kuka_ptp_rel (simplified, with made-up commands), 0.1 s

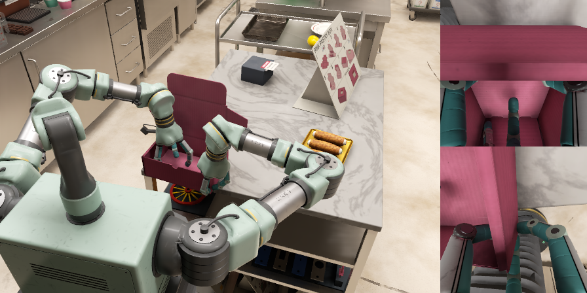R joints 84 40 -81 122 -129 105 1, 435 -124 24, 10 16 -98, -68 -71 -19, 12, tips 0 -16 142, 11 6 142, -11 7 142. L joints 108 13 -120 85 -81 70 61, 531 16 21, -3 -17 -98, 93 35 -9, 64, tips 0 40 147, 35 -20 146, -35 -20 146. Torso joints 246. Base. Camera -391 -350 867, 76 18 -62, 23 -97 0

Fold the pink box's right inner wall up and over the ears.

R: PTP_REL {A1 -0.94, A2 0.96, A3 1.00, A4 0.38, A5 0.56, A6 -1.39, A7 -0.01}
R: GRIP(0.0)
L: GRIP(80.8)
L: SET_thumb({thumb_x 0.0, thumb_y 0.7, thumb_z 1.0})
